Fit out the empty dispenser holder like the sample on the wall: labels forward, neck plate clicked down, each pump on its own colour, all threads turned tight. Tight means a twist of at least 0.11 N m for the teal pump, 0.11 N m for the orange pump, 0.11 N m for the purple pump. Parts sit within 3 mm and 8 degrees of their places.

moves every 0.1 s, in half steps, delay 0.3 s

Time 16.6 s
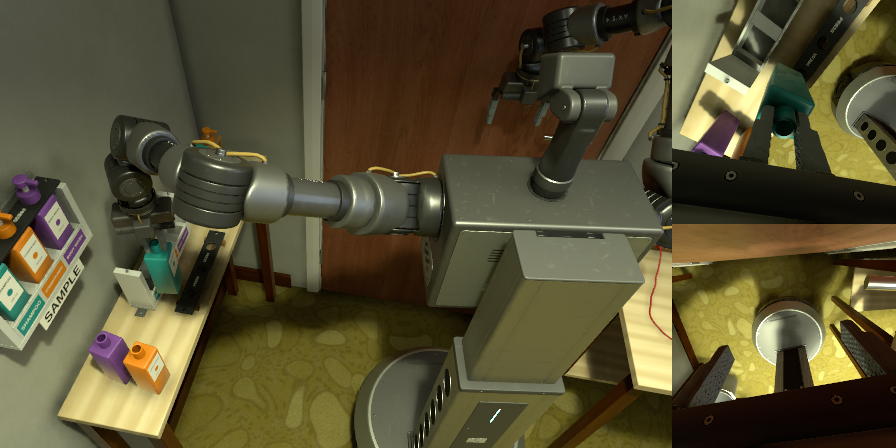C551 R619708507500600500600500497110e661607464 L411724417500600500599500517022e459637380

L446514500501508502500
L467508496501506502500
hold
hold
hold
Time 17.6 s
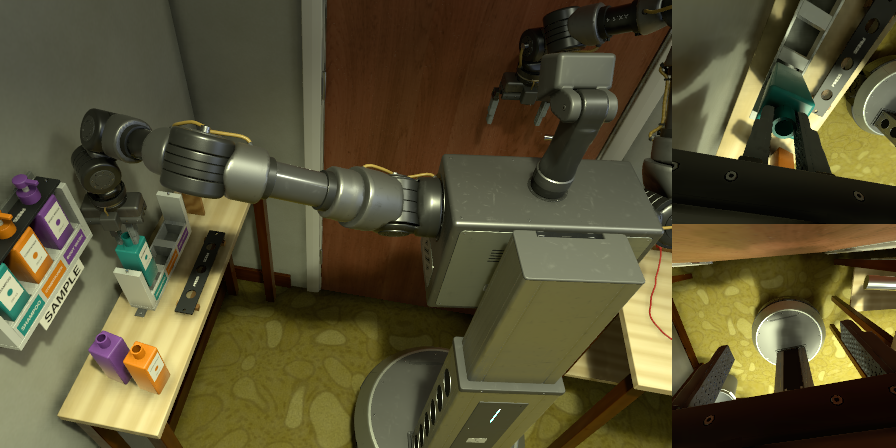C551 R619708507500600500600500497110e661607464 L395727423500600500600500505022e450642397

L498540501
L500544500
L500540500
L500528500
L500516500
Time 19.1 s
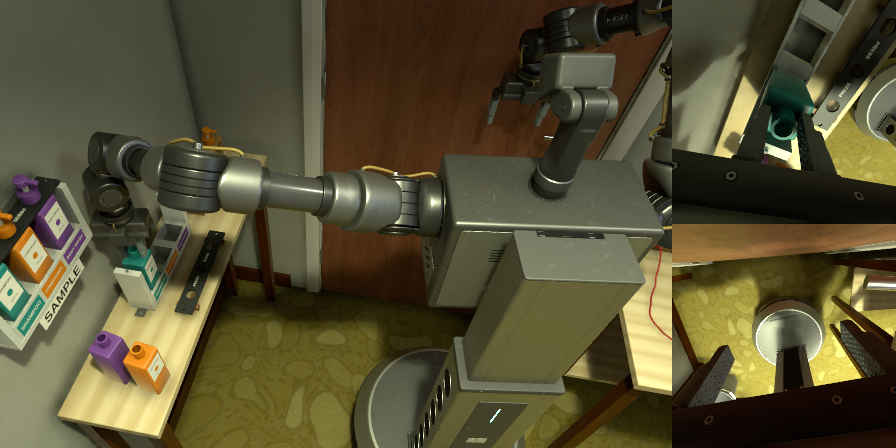C551 R619709507500600500600500497110e661607464 L395740424500600500600500505035e447650395

L510436497
L521438493
L536452480
L549464462500498500500
L552480440500494500500
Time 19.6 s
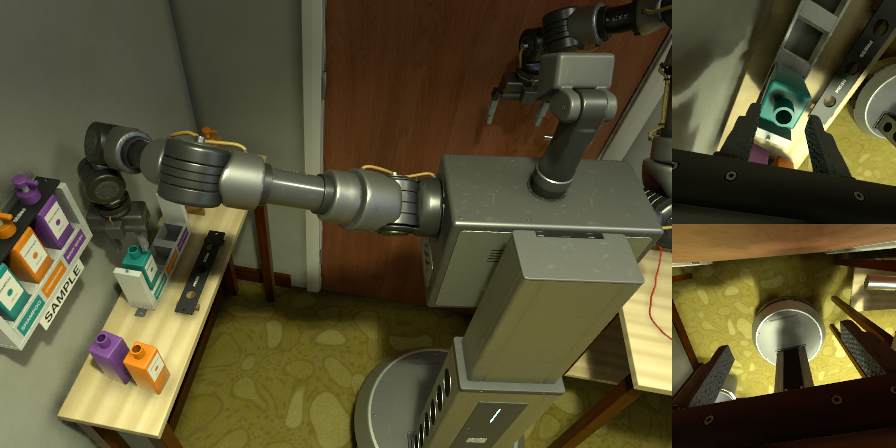C551 R619708507500600500600500497110e661607464 L395733424500600500600500505047e449645395

L546494419500490500500
L533506404499488498500
L518514396499486498500
L510518392500482500500
L505520389500482500500
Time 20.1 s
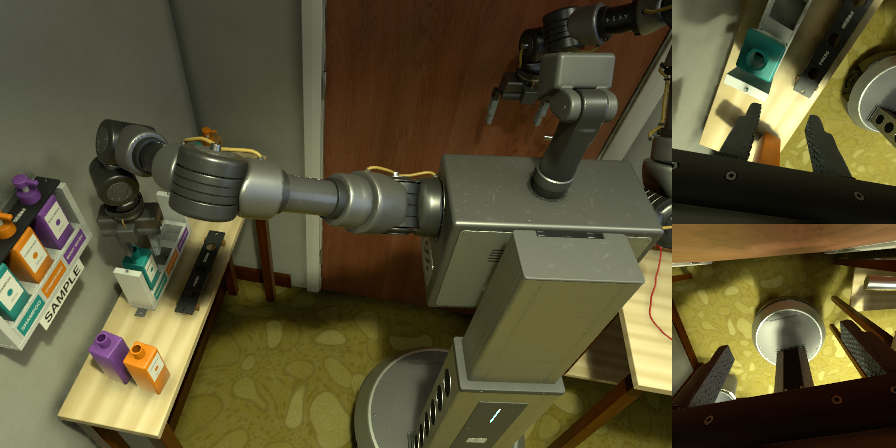C551 R619708507500600500600500497110e661607464 L406725412499600500600501509047e458638380

L504520392500482500500
L499520391500482500500
L499520402498484501500
L500518418498486501500
L500512448
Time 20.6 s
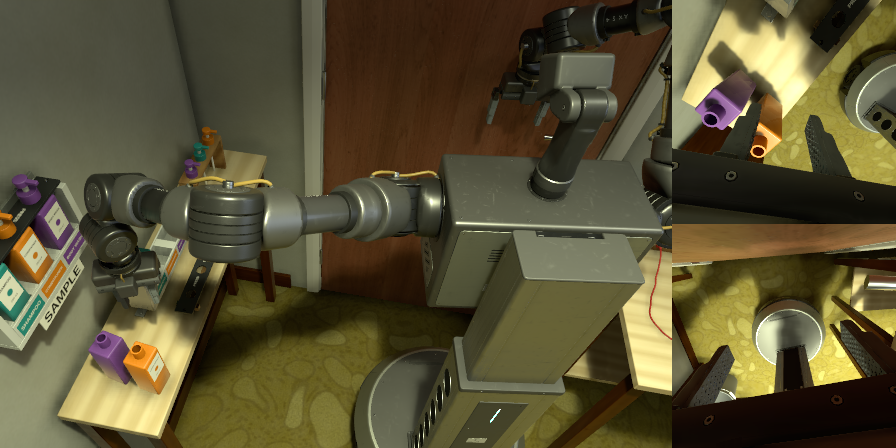C551 R619708507500600500600500497110e661607464 L410730383500600500597500524047e466641364

L499504475500496500500
hold
L501498502
hold
L500512500
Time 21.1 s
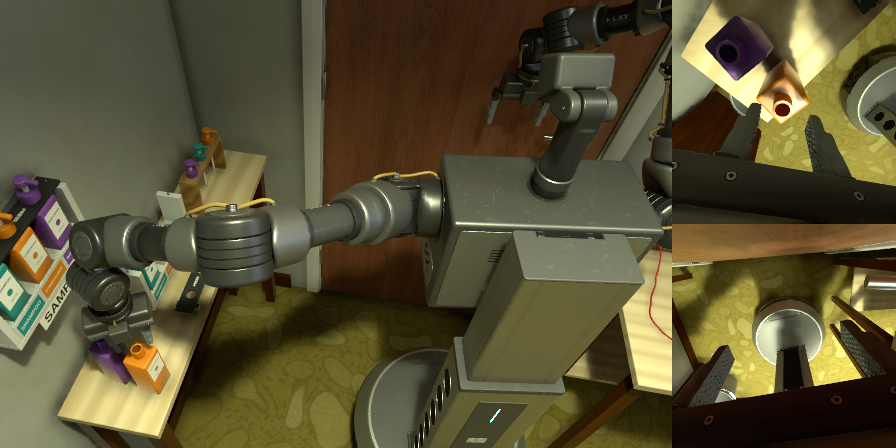C551 R619708506500600500600500497110e661607464 L409734365500600500594500533047e469644357

L499534498
L500546500497500499500
L498542501
L498528501
hold
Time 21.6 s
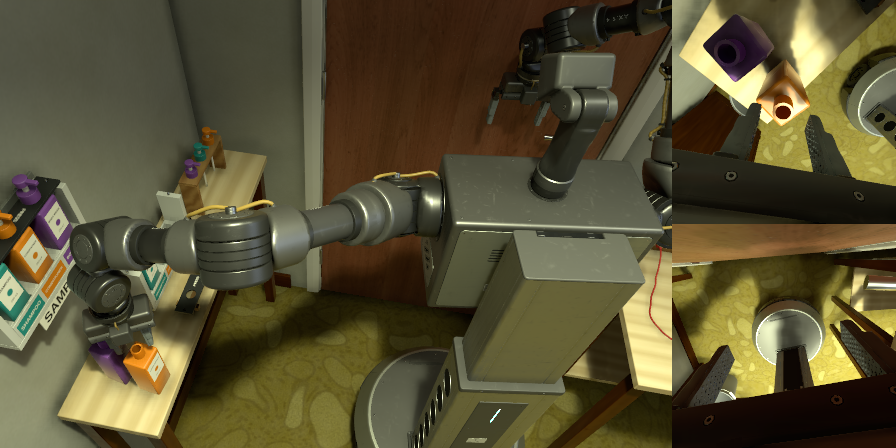C551 R619708507500600500600500497110e661607464 L409737365500600500594500533047e468646357

L502500499
hold
L502498499500500500460
L500500500500500500460
L500500500500500500460
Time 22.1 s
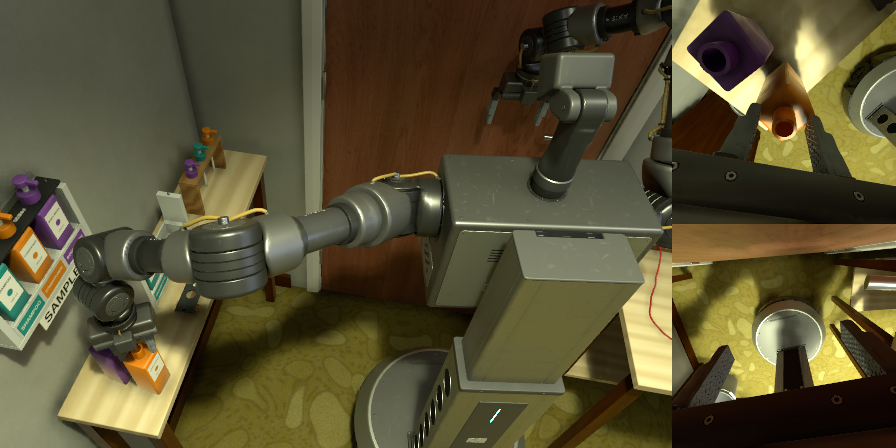C551 R619708507500600500600500497110e661607464 L409743365500600499594500533047e466650357

L500500500500500500470
hold
hold
L501488502
L502466506
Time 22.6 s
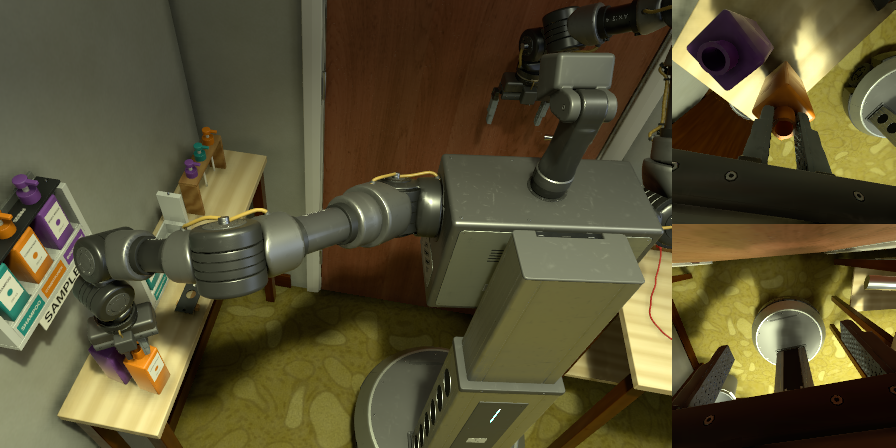C551 R619708507500600500600500497110e661607464 L409743365500600499594500533022e467649357

L505450522
L511448543
L513454567
L516462585
L516470598
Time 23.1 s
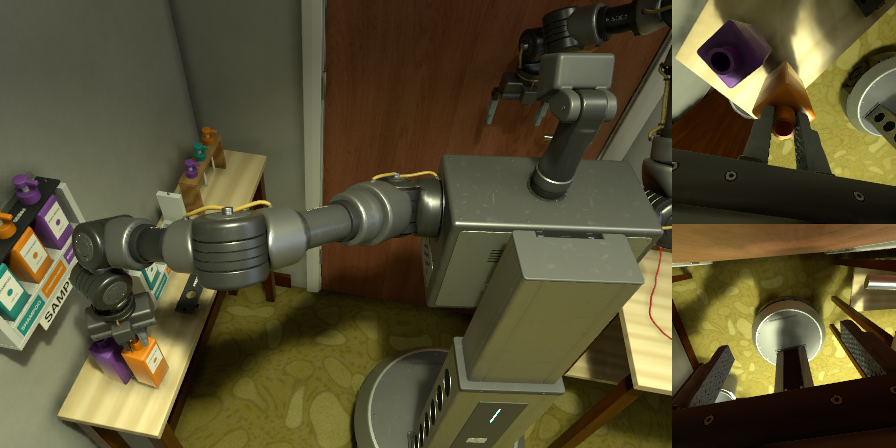C551 R619708506500600500600500497110e661607464 L410736368500600499594500534022e468646358

L517478600502498499500
L516482604
L516484604
L513488603
L509490602500498500500
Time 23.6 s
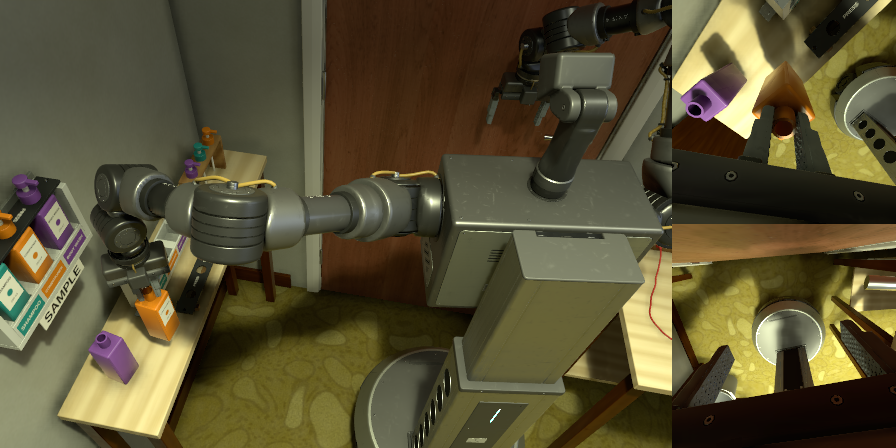C551 R619708507500600500600500497110e661607464 L414727392500600499594500534022e467639364

L505492603500496500500
L499494605
L491496599502496499500e473490575
L478498589502494499500e476490579
L460504573503494501500e474504577
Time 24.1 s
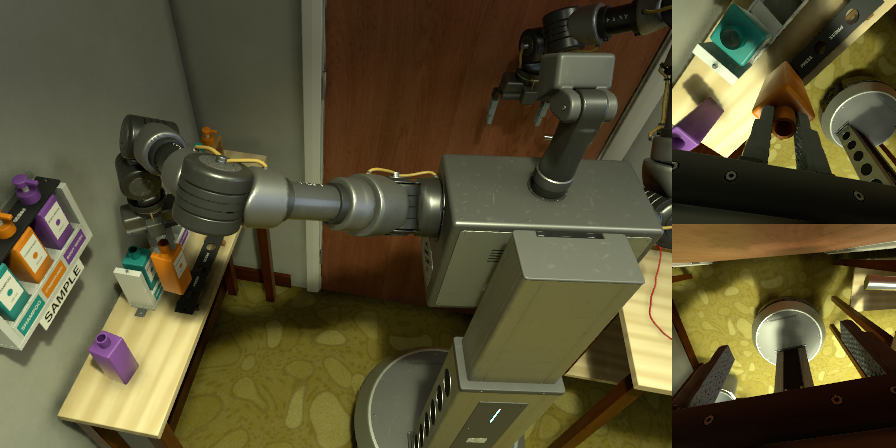C551 R619708507500600500600500497110e661607464 L416724420500600499593500536022e460638377

L440508557501492502500
L432512538501492502500
L436516524500492500500
L454512512
L478506505501498502500
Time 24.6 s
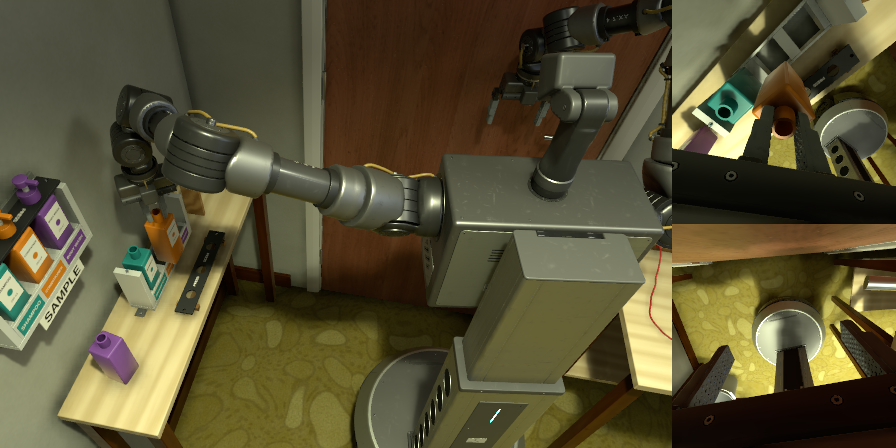C551 R619709507500600500600500497110e661607464 L406725439500600499591500542022e452639398

hold
hold
hold
hold
L500506500499498498500
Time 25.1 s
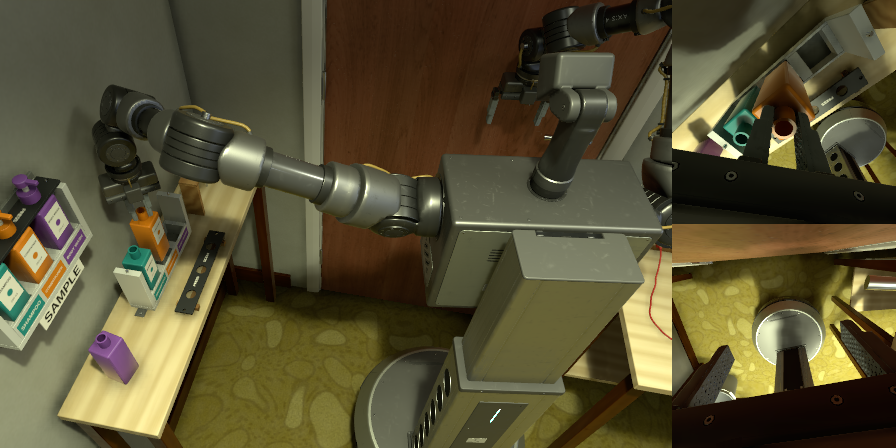C551 R619708507500600500600500497110e661607464 L398728442500600500590500544022e448643407

L500516500
L502530499
L502538499
L500542500
L500540500
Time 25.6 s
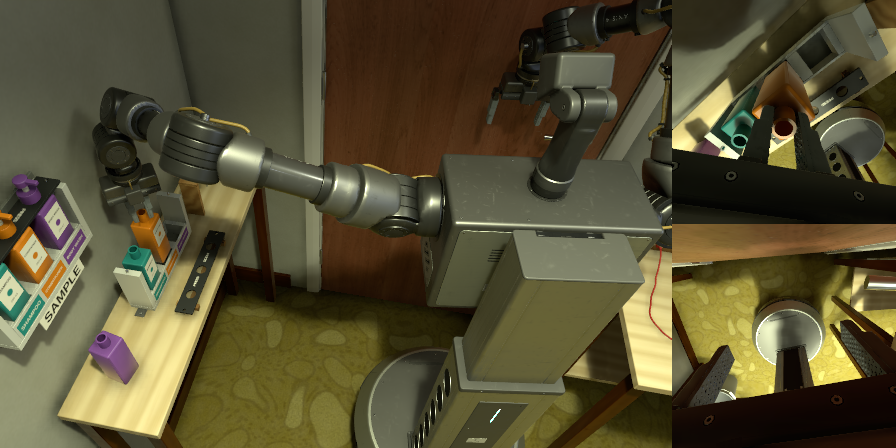C551 R619708507500600500600500497110e661607464 L398730442501600500589500545022e448644407

L500528500
L502516499
L502506499
hold
hold
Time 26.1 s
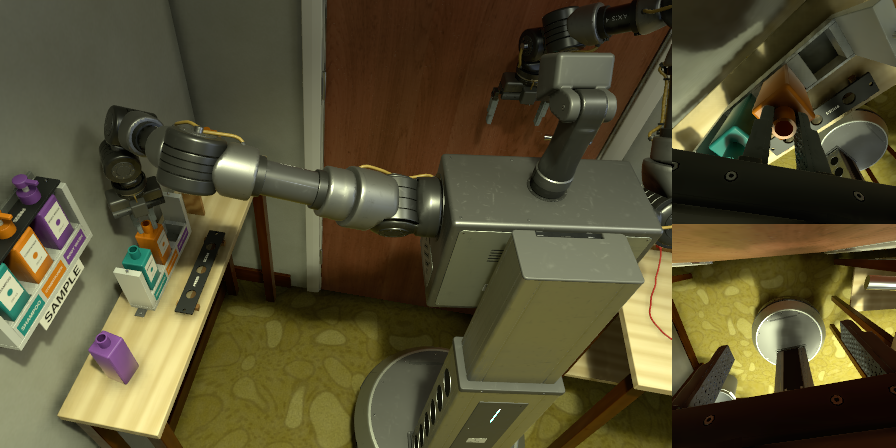C551 R619708507500600500600500497110e661607464 L398740442501600500589499545022e445650406

hold
L500502500500500500514
hold
hold
hold
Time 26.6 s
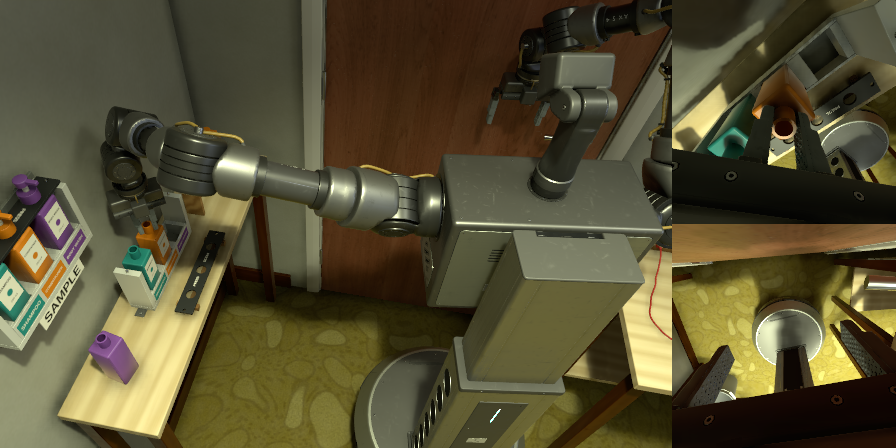C551 R619708507500600500600500497110e661607464 L398740442500600499589500545022e445651406

hold
hold
L500480500500500500510
L500452500
L503436491503494501500
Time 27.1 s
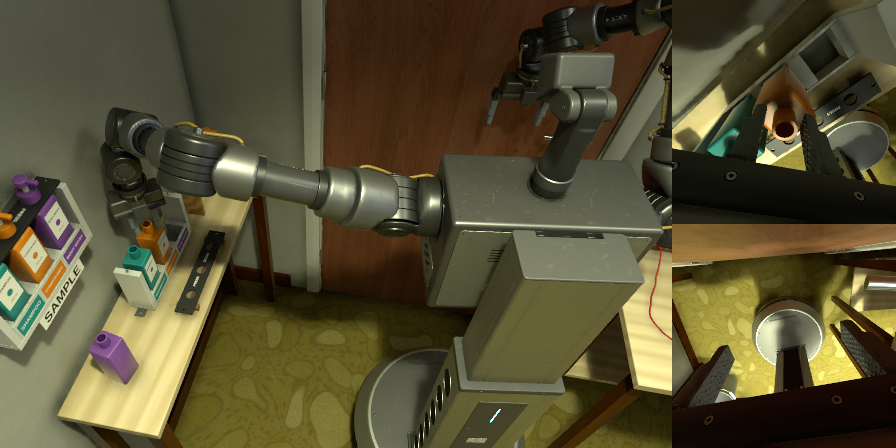C551 R619708507500600500600500497110e661607464 L398740442500600499589500545036e445651406

L507440477505484503500
L510452451506466505500
L511468423508446506500
L511484400509434508500
L507498389506428506500
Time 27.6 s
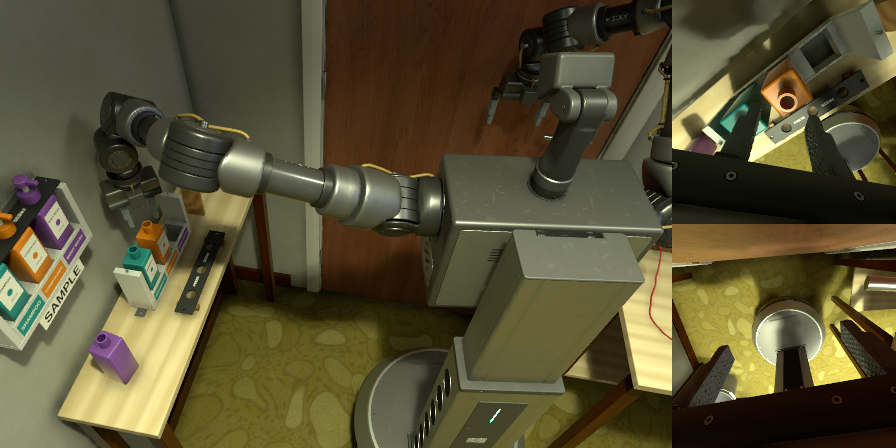C551 R619709507500600500600500497110e661607464 L399728439499600502585500552046e448645403

L500508387504426507500
L490514388504426507500
L484516388502430508500
L479518385500430508500
L477520386499432509500
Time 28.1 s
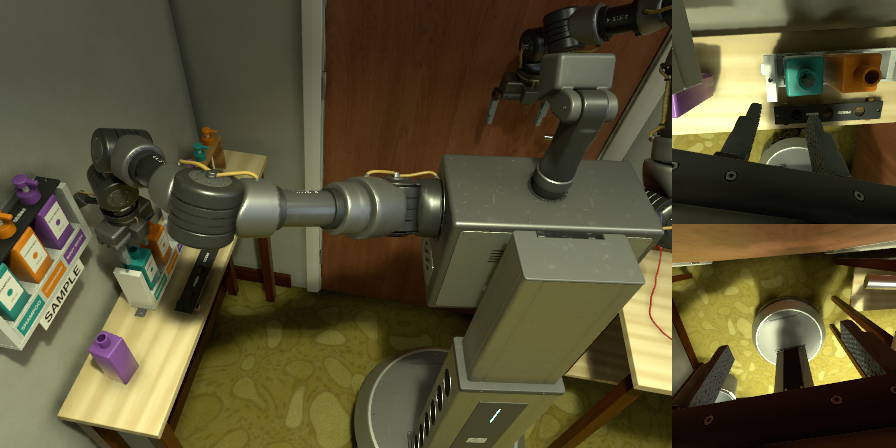C551 R619708506500600500600500497110e661607464 L400726412490599504539500592046e456645376

L477520386499432509500
L478518398499438509500
L481516414497448505500
L486510443497466503500
L492504475
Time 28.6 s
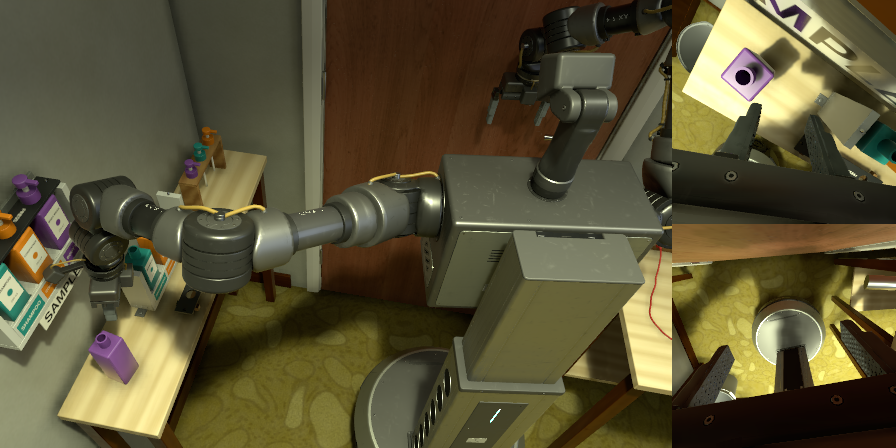C551 R619708507500600500600500497110e661607464 L394732382482598496477500597046e462651362

hold
L503498501500500500500
hold
L500498500
hold
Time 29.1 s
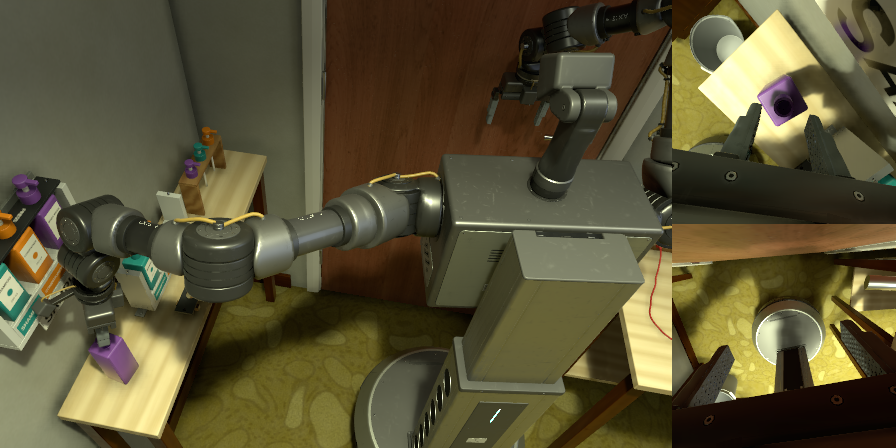C551 R619708507500600500600500497110e661607464 L392734372481598491457500590046e462654359

hold
L495524497
L490544495
L488548495
L492536496500500500460
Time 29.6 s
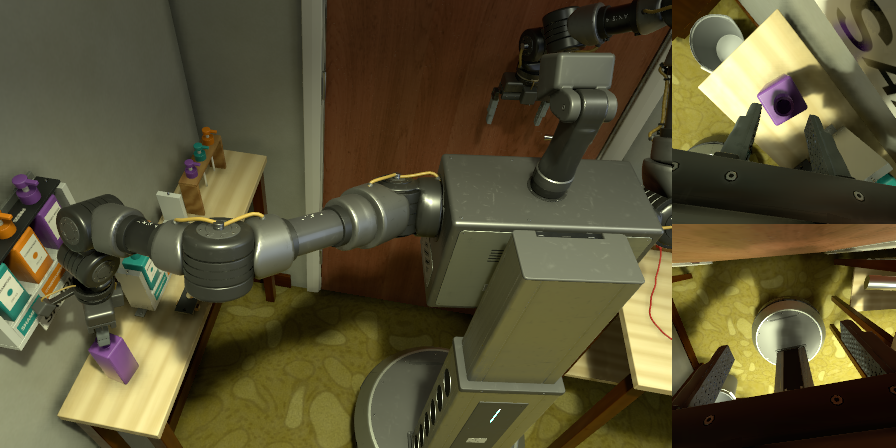C551 R619708507500600500600500497110e661607464 L392734372481598491457500590046e462654360

L497518499501500502460
L500504500501500502460
L502498499500500500465
hold
hold
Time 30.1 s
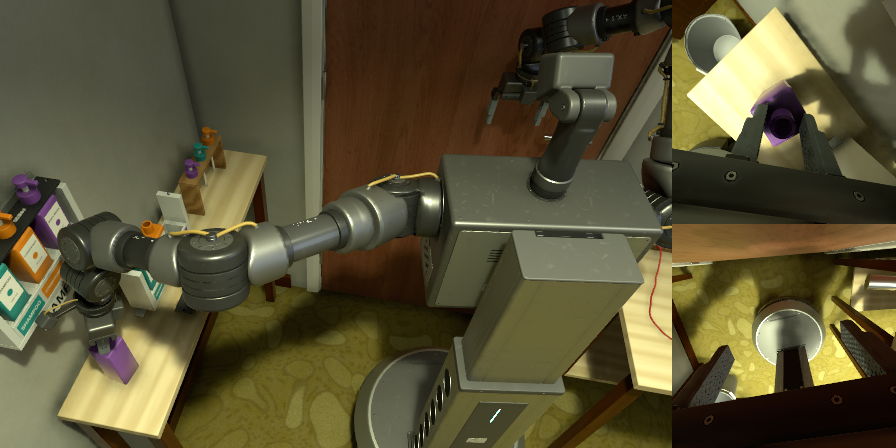C551 R619708507500600500600500497110e661607464 L390743371481598491457500590027e460660359

L501496502
L506476505500506500500
L514454512500514500500
L532444534500536500500
L548448558500560500500e536450482
